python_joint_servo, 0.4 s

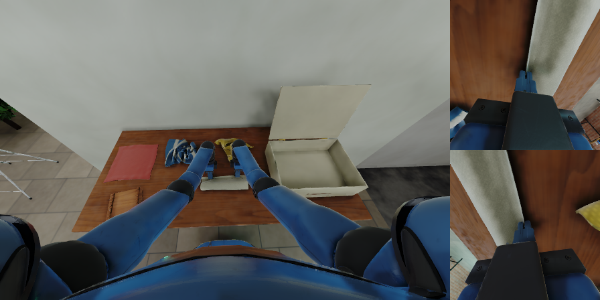R joints -12 34 43 4 -93 -78, 541 -100 19, -28 0 -96, 96 0 -28, 2. L joints -16 35 41 4 -92 -75, 536 70 19, -28 0 -96, -96 0 28, 2. Torso joints 756. Base. Camera 104 -3 874, 60 -2 -80, -4 -100 0
right.servo_j([-0.218, 0.597, 0.745, 0.061, -1.618, -1.356])
right.gripper.move(0.002)
left.servo_j([-0.275, 0.612, 0.719, 0.072, -1.603, -1.304])
left.gripper.move(0.002)
torso.move(0.756)
base.move(0.000, 0.000, 0.000)

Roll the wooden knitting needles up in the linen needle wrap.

right.gripper.move(0.011)
left.servo_j([-0.275, 0.612, 0.718, 0.072, -1.603, -1.304])
left.gripper.move(0.012)
